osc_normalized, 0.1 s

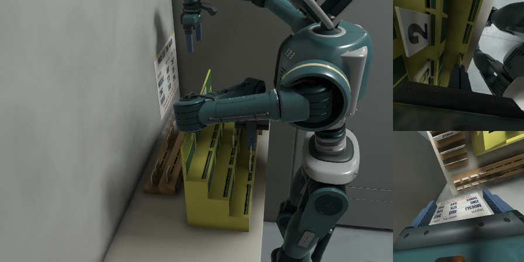R 499 -261 347, -1 0 -100, 0 100 0, 110. L 226 42 115, -1 12 -99, -100 -9 0, 2. Base. Camera 68 1135 922, 25 -79 -56, -96 -27 -6

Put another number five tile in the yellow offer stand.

[0.000, 0.000, 0.000, 0.000, 0.000, 0.000, -1.00, -0.001, 0.003, -0.009, -0.027, 0.001, 0.000, 1.00, 0.000, 0.000, 0.000]
